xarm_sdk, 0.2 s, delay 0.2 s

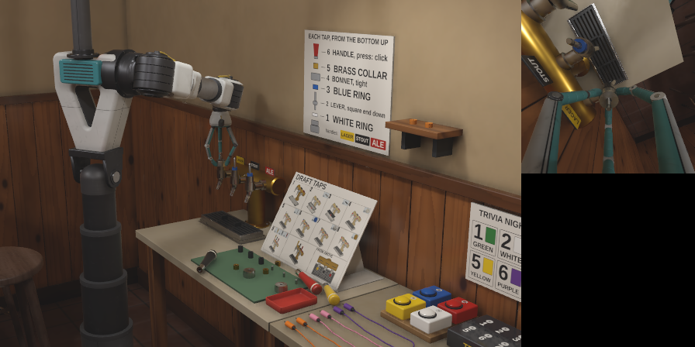R 708 -28 239, 0 0 -100, -2 100 0, 32, tips 0 -21 199, 20 12 199, -19 12 199. Base. Camera -1595 -1310 882, 87 42 -25, 43 -90 0
arm.set_servo_cartesian([708.0, -28.4, 239.4, 180.0, -0.2, -178.7])
arm.set_gripper_position(155)
arm.move_thumb(0.0, -21.5, 198.8)
arm.move_index(20.4, 11.6, 199.2)
arm.move_middle(-18.8, 11.7, 199.2)
base.move(0.0, 0.0, 0.0)

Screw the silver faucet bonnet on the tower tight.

arm.set_servo_cartesian([708.0, -28.5, 240.0, 180.0, -0.3, -235.7])
arm.set_gripper_position(82)
arm.move_thumb(0.0, -11.6, 195.8)
arm.move_index(3.6, 5.0, 193.7)
arm.move_middle(-4.1, 1.1, 193.7)
base.move(0.0, 0.1, 0.0)
